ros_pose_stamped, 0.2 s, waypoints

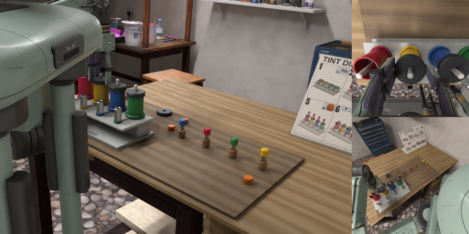R 621 -58 164, 0 0 -100, -57 -82 0, 56. Base. Camera -534 -393 498, 93 6 -36, 9 -99 6
pose: {position: {x: 0.6210, y: -0.0580, z: 0.1635}, orientation: {x: 0.955, y: -0.297, z: -0.001, w: 0.001}}
gripper: {position: 0.0564}
base: {forward: 0.0000, left: 0.0000, turn_left: 0.000}

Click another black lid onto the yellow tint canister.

pose: {position: {x: 0.6210, y: -0.0581, z: 0.1557}, orientation: {x: 0.955, y: -0.297, z: -0.001, w: 0.001}}
gripper: {position: 0.0466}
base: {forward: -0.0001, left: 0.0000, turn_left: 0.000}
